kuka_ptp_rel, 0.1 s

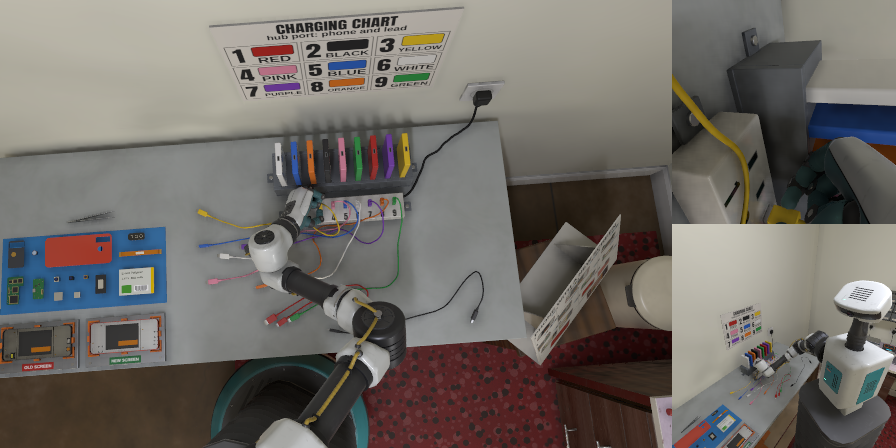R joints -30 52 90 -4 -80 61, 165 -663 866, -59 -41 -70, 57 -82 1, 4, tips 18 33 107, 18 60 109, 7 45 63, -10 43 56, -22 42 51. Torso joints 430. Base. Camera 15 -454 2091, 8 -15 -99, -90 -43 -1

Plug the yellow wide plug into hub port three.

PTP_REL {A1 2.08, A2 -1.11, A3 -1.15, A4 -0.06, A5 -1.97, A6 0.12}
GRIP(0.4)
